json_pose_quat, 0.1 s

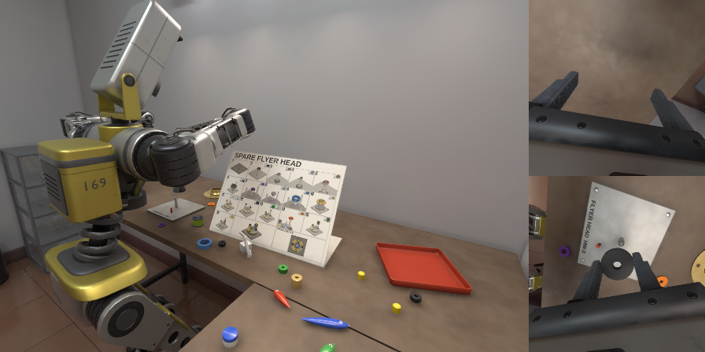R 305 170 106, -10 14 -98, 83 56 -1, 46. L 380 513 146, 0 0 -100, -26 97 0, 110. Base. Camera -273 -723 453, 75 60 -28, 63 -78 1
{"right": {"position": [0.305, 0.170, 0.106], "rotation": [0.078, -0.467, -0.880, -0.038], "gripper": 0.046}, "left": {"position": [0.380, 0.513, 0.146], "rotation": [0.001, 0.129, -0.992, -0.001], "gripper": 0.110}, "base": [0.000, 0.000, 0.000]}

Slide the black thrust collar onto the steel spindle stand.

{"right": {"position": [0.303, 0.187, 0.100], "rotation": [0.077, -0.467, -0.880, -0.039], "gripper": 0.036}}
